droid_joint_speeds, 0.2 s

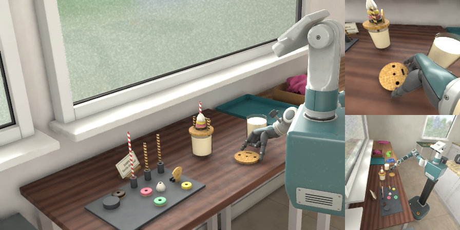R joints 89 118 -119 105 124 -16 0, 343 -503 22, 33 49 -81, 83 -56 0, 66, tips 15 -8 124, 15 101 125, 6 44 71, -10 40 63, -21 40 57. Torso joints 659. Base. Camera -36 1010 816, 40 -84 -37, -91 -41 -6

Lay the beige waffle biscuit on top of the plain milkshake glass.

[-1.16, -0.16, 0.86, 0.25, -0.74, 0.33, 0.91, 0.27, 0.000, 0.000, 0.000, 0.000, 0.000, 0.000, 0.000, 0.000, 0.005, 0.000, 0.000, 0.005, 0.000, 0.000, 0.005, 0.000, 0.000, 0.000, 0.00]
